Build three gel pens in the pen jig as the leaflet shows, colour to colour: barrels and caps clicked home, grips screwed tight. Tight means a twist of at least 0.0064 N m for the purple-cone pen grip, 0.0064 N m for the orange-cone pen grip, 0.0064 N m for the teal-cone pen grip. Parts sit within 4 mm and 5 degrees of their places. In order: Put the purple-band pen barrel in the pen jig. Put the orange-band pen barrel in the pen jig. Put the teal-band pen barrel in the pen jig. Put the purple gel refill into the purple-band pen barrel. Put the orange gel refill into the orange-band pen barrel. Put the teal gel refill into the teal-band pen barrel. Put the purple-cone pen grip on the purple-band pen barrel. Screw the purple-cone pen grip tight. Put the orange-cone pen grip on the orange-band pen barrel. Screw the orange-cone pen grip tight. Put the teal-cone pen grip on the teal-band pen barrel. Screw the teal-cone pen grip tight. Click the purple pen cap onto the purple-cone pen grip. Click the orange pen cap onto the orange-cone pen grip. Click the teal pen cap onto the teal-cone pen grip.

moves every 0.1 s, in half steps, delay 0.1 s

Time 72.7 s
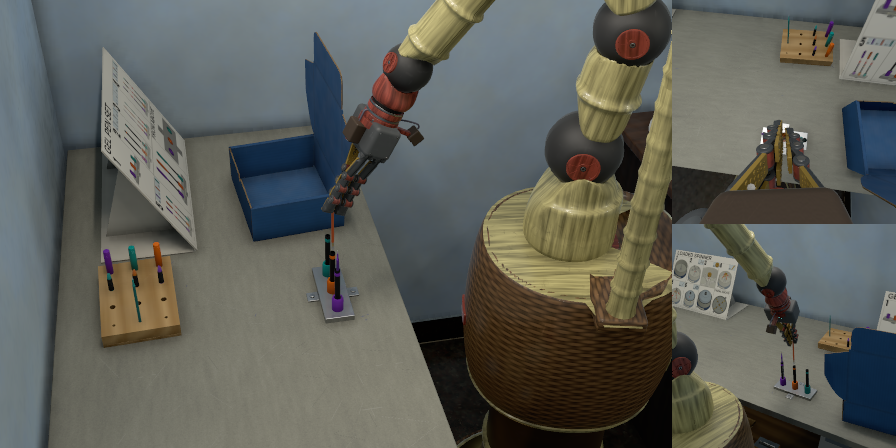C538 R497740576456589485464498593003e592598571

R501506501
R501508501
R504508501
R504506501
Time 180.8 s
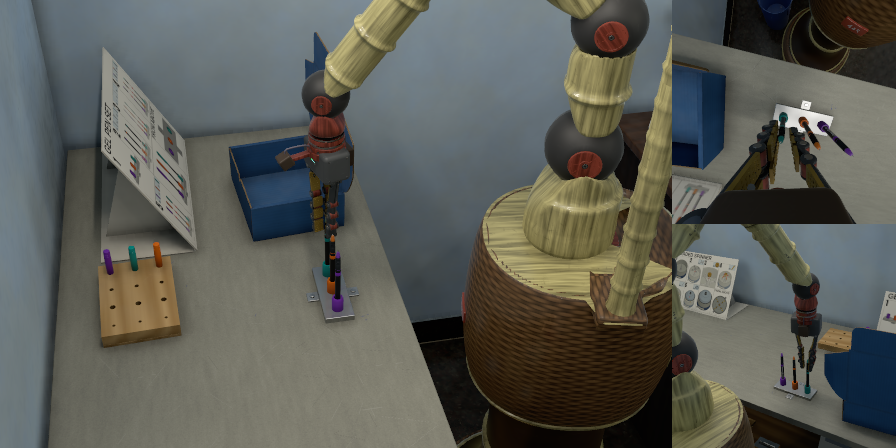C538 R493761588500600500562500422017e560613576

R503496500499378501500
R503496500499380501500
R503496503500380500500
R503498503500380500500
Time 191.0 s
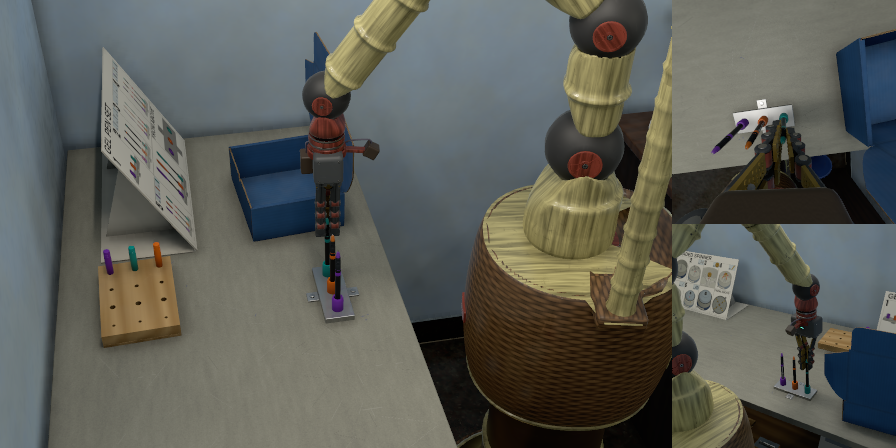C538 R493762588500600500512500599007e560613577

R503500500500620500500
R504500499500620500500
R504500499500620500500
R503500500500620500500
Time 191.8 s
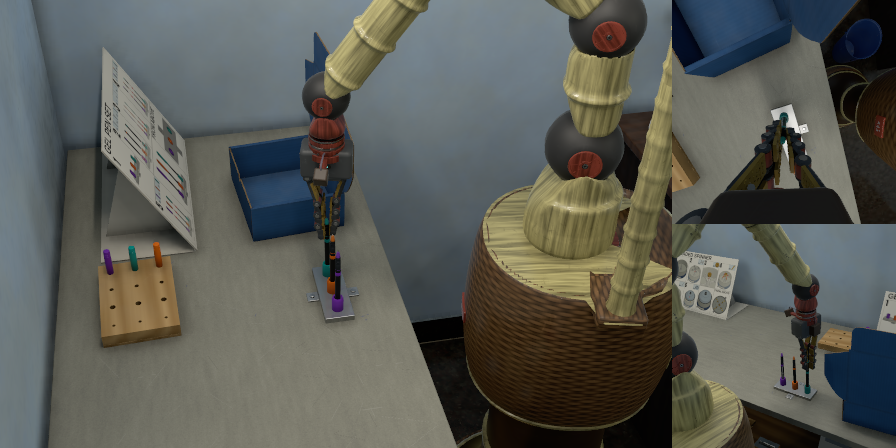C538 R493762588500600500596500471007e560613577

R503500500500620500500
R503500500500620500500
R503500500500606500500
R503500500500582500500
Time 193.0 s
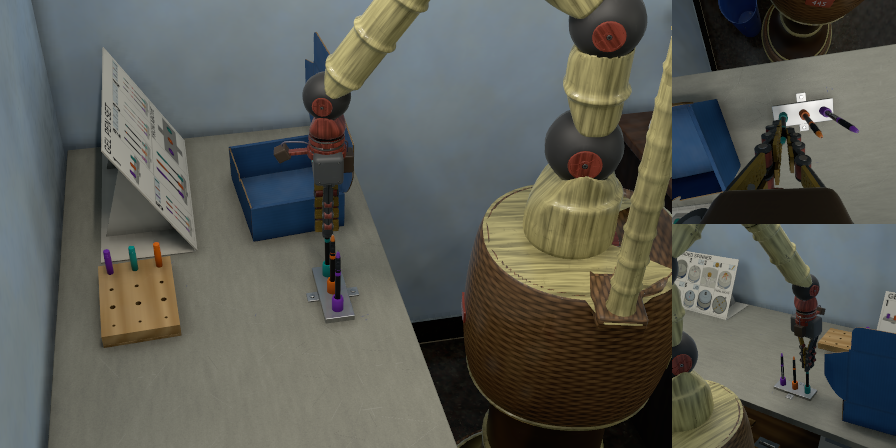C538 R493762588499600500510500400009e560613577

hold
R501496501500498500500
R503494500500484500500
R503494500500462500500
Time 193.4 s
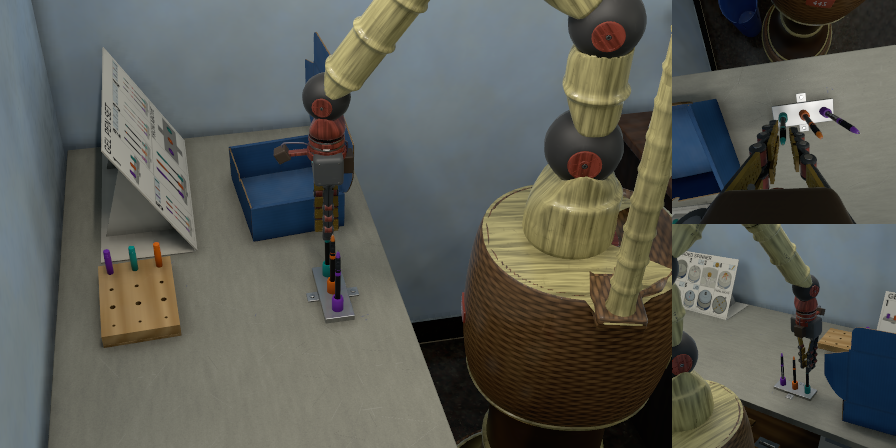C538 R493762588500600500511500401017e560613577

R503494500500430500500
R503496503500402500500
R503496503500386500500
R503498503500380500500
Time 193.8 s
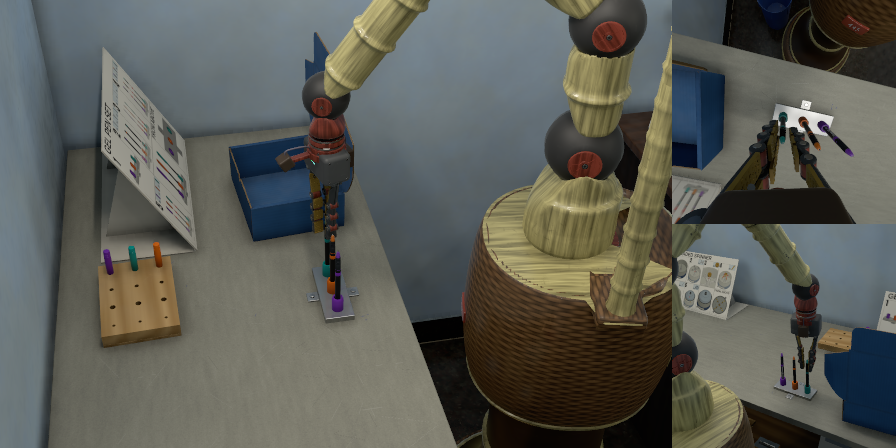C538 R493762588500600500562500422017e560612577

R503498500499378501500
R503498500499378501500
R503496503500380500500
R503496503500380500500
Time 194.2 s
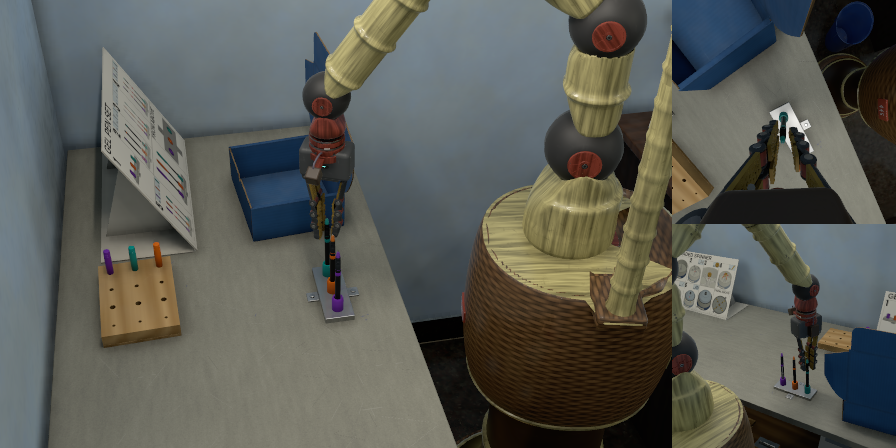C538 R494762588500600500600500497017e560612577

R501498501500380500500
R501498501500380500500
R501498501499380501500
R501496501499380501500
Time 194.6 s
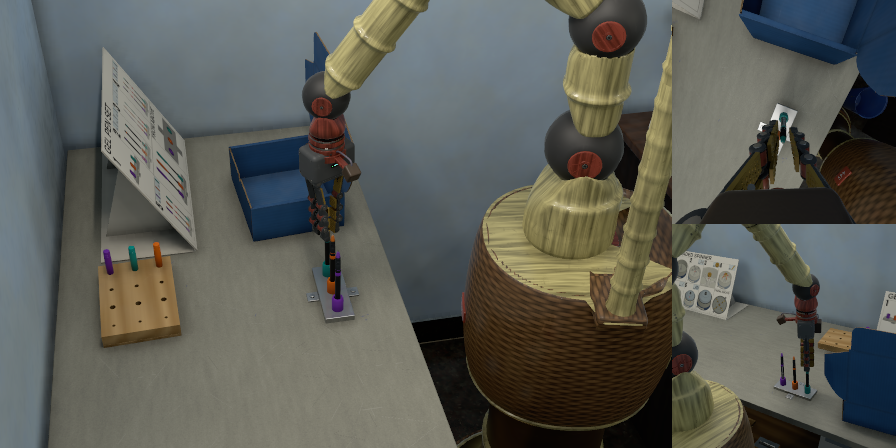C538 R493762588500600500567500574017e560613577

R501496501500378500500
R501496501500378500500
R500498500500380500500
R500498500499380501500
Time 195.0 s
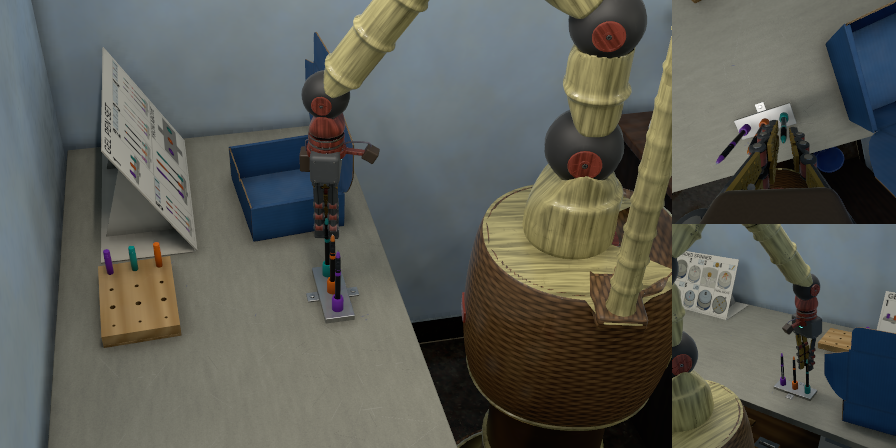C538 R493762588500600500486500599017e560613577

R501498501499380501500
R501498501501380501500
R503496500501378501500
R501496499500378500500
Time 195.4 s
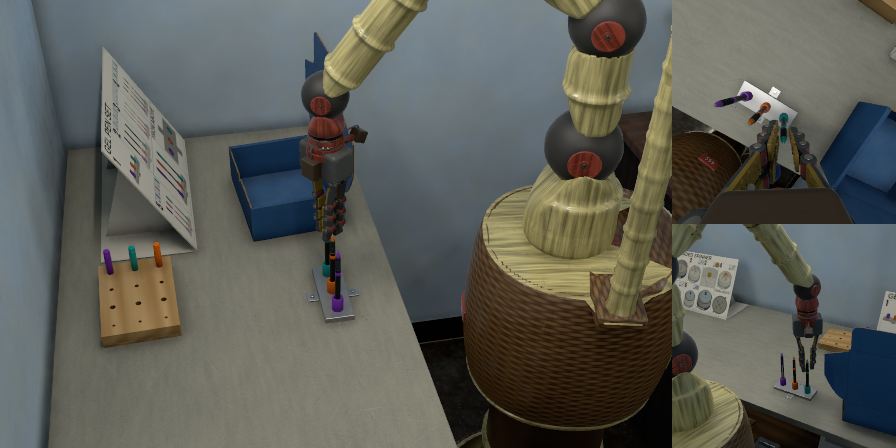C538 R493762588500600500416500554017e560613577

R501496499500394500500
R501498501500418500491
R503498500499450501500
R503498500499478501500
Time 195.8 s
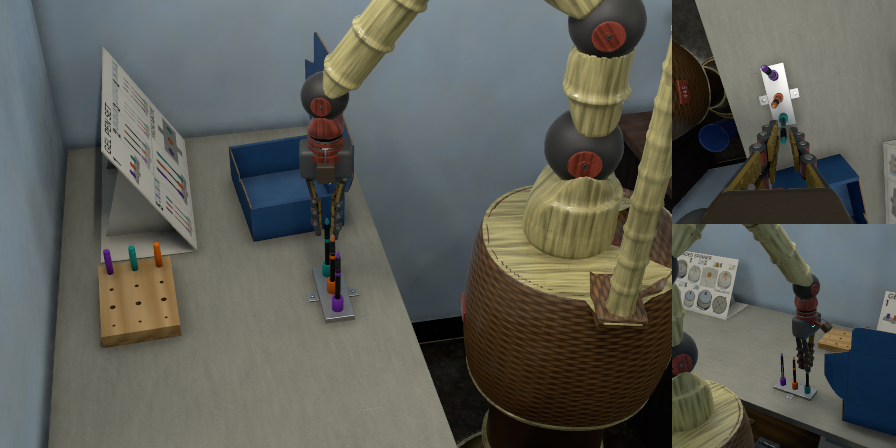C538 R493762588500600500401500487017e559613577

hold
hold
R501496501
hold
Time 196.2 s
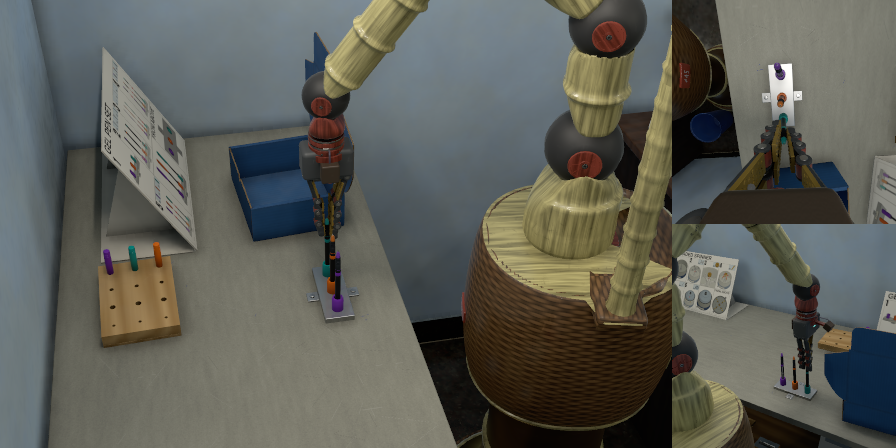C538 R493762588500600500402500483008e560613577

R501496501500516500500
R501498501500540500500
R501498501500570500500
R503500503500598500500
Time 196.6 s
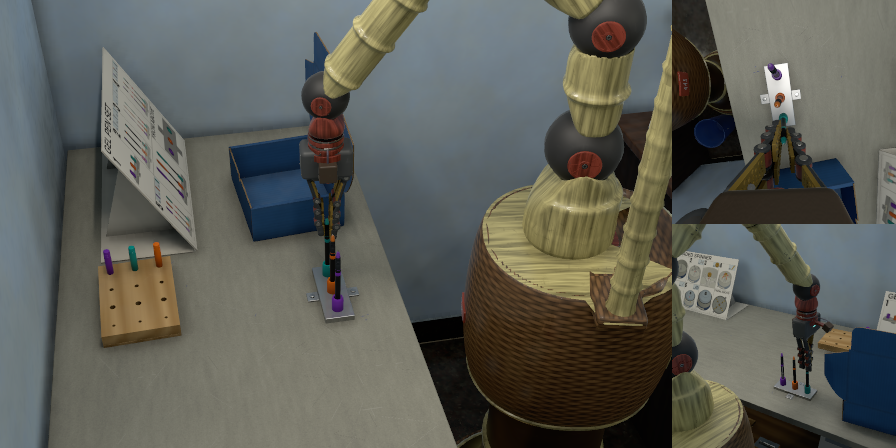C538 R493762588500600500400500502008e559613577

R503500503500614500500
R504500501500620500500
R504500501500620500500
R504500501499620499500
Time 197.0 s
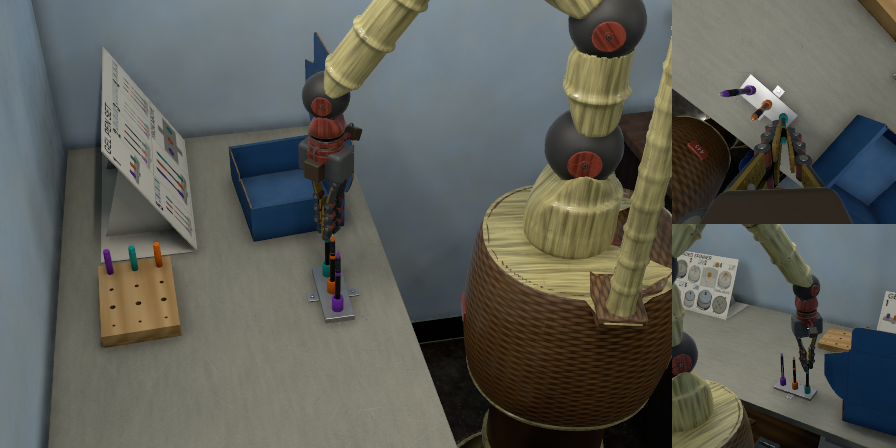C538 R493762588499600500433500574008e560613577

R503500500499622499500
R503500500499622499500
R503500500500620500500
R504500499500620500500
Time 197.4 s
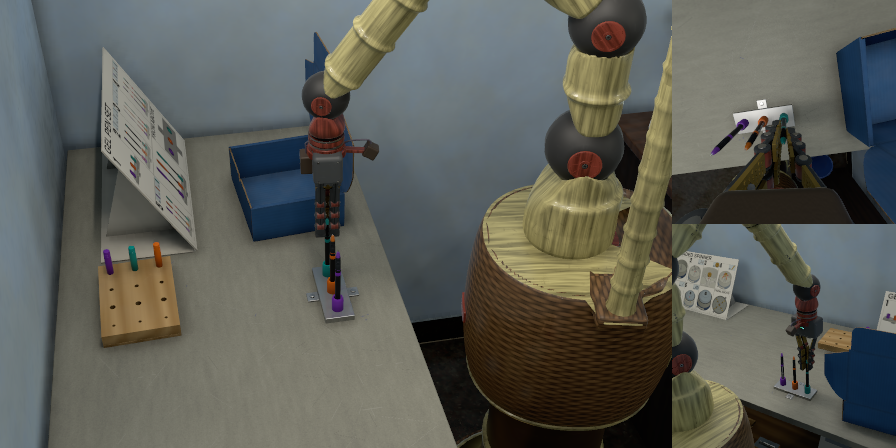C538 R493762588500600499513501599008e559613577

R504500499500620500500
R504500499500620500500
R503500500499620499500
R503500500499622499500
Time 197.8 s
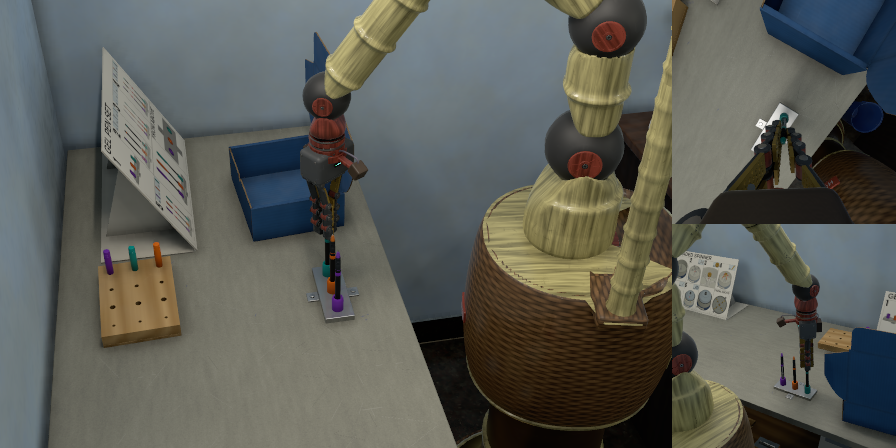C538 R493762588499600500584500555008e559613577

R503500500500622500500
R503500500500620500500
R503500497500620500500
R501500499500620500500
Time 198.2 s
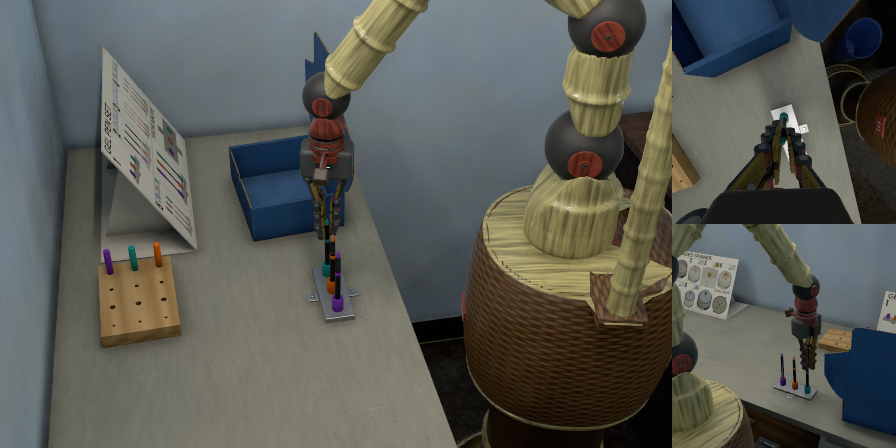C538 R493762588500600500596500471008e559613577

R501500499500620500500
R503500500500620500500
R503500500500606500500
R503498500500584500500
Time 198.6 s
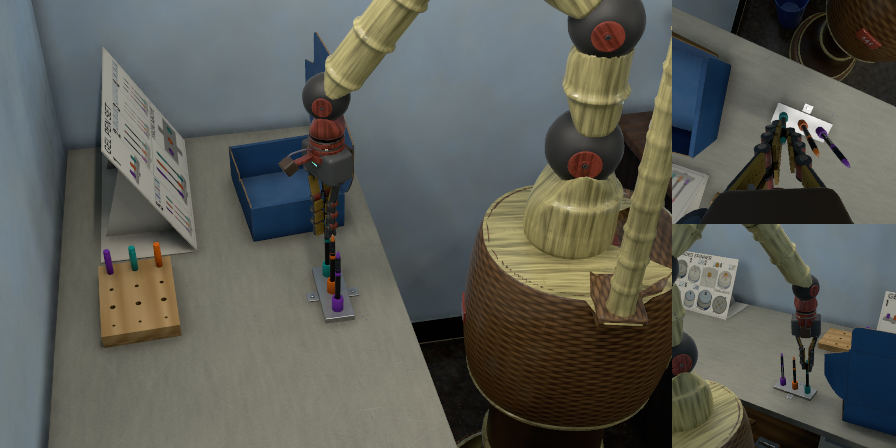C538 R493762588500600500541500409008e559613577

R501498501500552500500
R501498501500522500500
hold
hold
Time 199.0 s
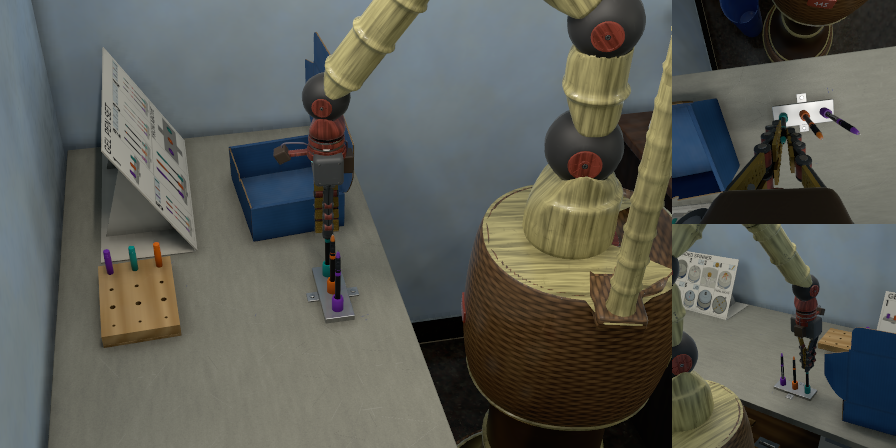C538 R493762588500600500511500401008e559613577

R503502500500500500516
R503504500
hold
hold
hold
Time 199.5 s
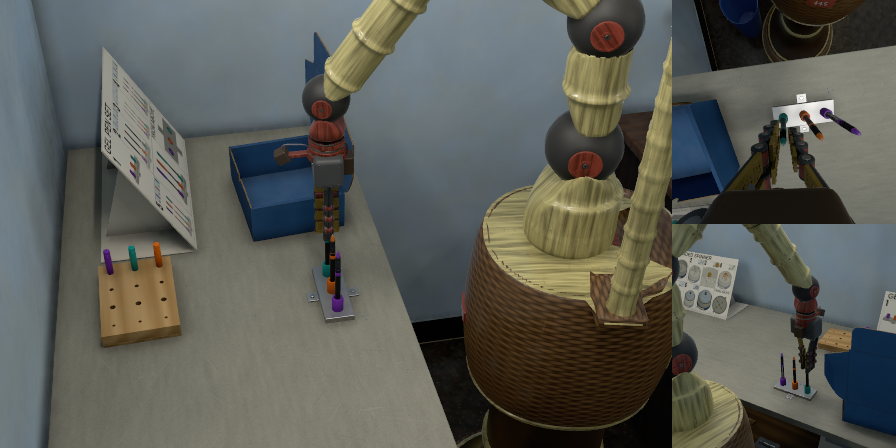C538 R493763588500600500511500401021e558613577

hold
hold
hold
hold
hold
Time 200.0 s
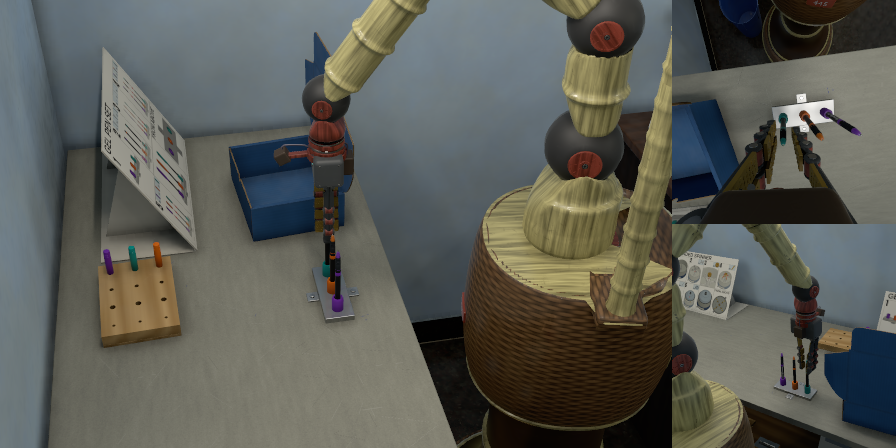C538 R493763588500600500511500401024e559613577

R501478501500500500503
R501458501
R501438501
R499428501500498500500
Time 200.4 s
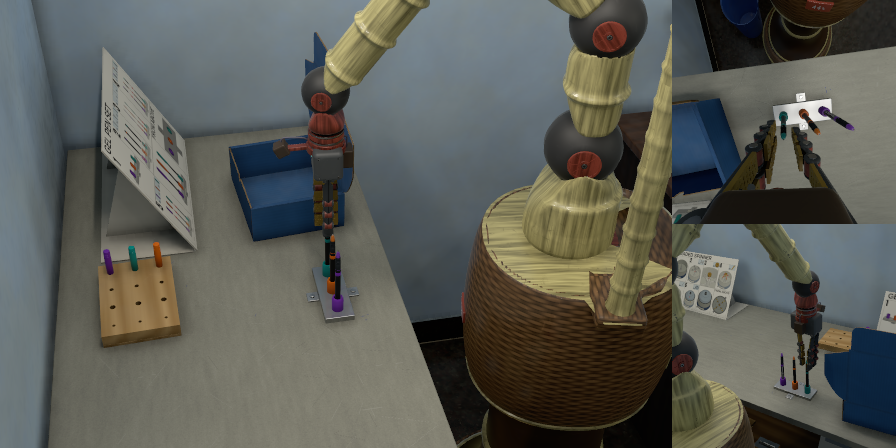C538 R493756588500600500511500401027e563610576

R480424500501492501500
R456424498504482501500
R428436497508470506500
R405450497511462512500
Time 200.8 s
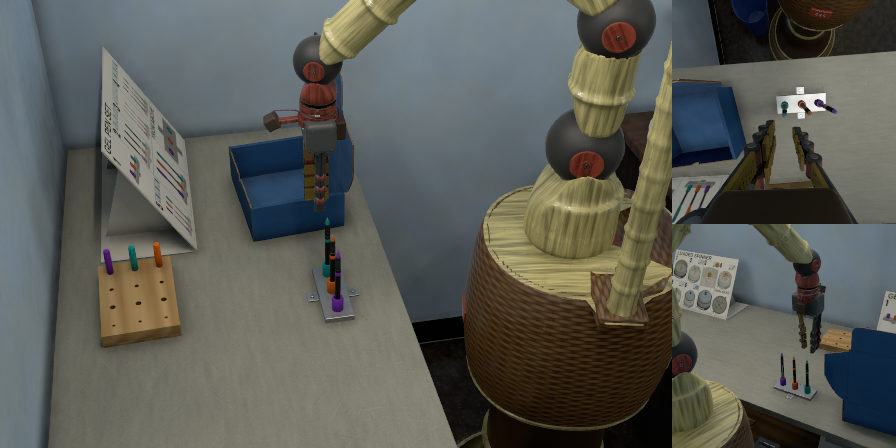C538 R485741587497600503523504403027e567607574

R391470497512456519500
R387484498512454524500
R387496498511454526500
R387502498511454526500
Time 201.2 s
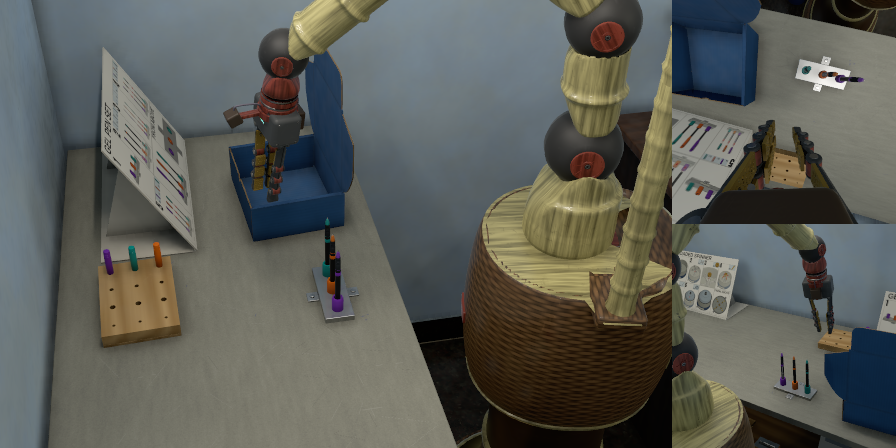C538 R461738586481598508551517415027e560609573

R387510498511452523500
R385514499512452516500
R385518499515452505500
R388522499521452496500
